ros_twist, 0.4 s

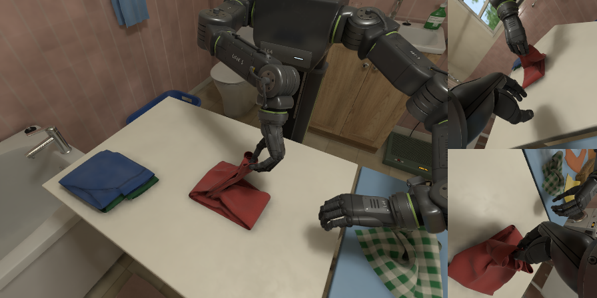R 574 137 111, 41 -46 -78, 11 88 -46, 1, tips 13 33 105, 17 47 106, 4 46 105, -11 40 102, -23 41 92. L 595 345 77, 12 -28 -95, -27 91 -31, 26, tips 12 -19 105, 18 -58 105, 3 -59 105, -11 -59 102, -23 -61 91. Base. Camera 923 292 540, -57 -41 -71, -57 82 -2

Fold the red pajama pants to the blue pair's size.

right_twist: {linear: {x: -0.002, y: 0.054, z: -0.088}, angular: {x: -0.07, y: -0.03, z: 0.03}}
right_gripper: {position: 0.000}
right_thumb: {thumb_x: 0.000, thumb_y: 0.000, thumb_z: 0.000}
right_index: {index_x: 0.000, index_y: 0.000, index_z: 0.000}
right_middle: {middle_x: 0.000, middle_y: 0.000, middle_z: 0.000}
right_ring: {ring_x: 0.000, ring_y: 0.000, ring_z: 0.000}
right_little: {little_x: 0.000, little_y: 0.000, little_z: 0.000}
left_twist: {linear: {x: 0.000, y: 0.000, z: 0.000}, angular: {x: 0.00, y: 0.00, z: 0.00}}
left_gripper: {position: 0.026}
left_thumb: {thumb_x: 0.000, thumb_y: 0.000, thumb_z: 0.000}
left_index: {index_x: 0.000, index_y: 0.000, index_z: 0.000}
left_middle: {middle_x: 0.000, middle_y: 0.000, middle_z: 0.000}
left_ring: {ring_x: 0.000, ring_y: 0.000, ring_z: 0.000}
left_little: {little_x: 0.000, little_y: 0.000, little_z: 0.000}
cmd_vel: {linear: {x: 0.000, y: 0.000}, angular: {z: 0.000}}
